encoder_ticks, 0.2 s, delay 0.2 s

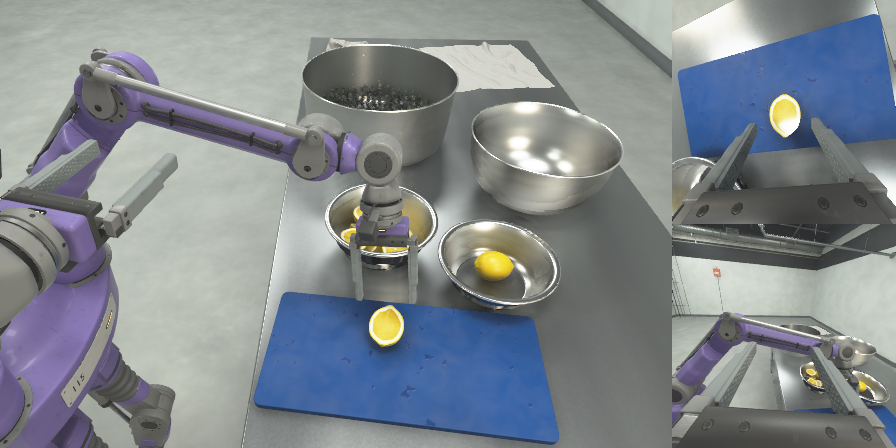R joints 33 -14 88 87 111 87, 331 -123 1355, 20 98 -7, 98 -20 -3, 80. L joints -9 38 98 18 78 85, 635 1 1003, 9 -32 -94, -97 18 -15, 80. Torso joints 331. Camera 559 -545 1639, -1 75 -66, 100 2 1
2418,1886,3047,3034,3308,3036,80,1945,2486,3162,2249,2938,3010,80,331

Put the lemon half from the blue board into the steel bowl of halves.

2418,1886,3046,3034,3308,3036,80,1931,2533,3245,2246,2933,3024,80,331
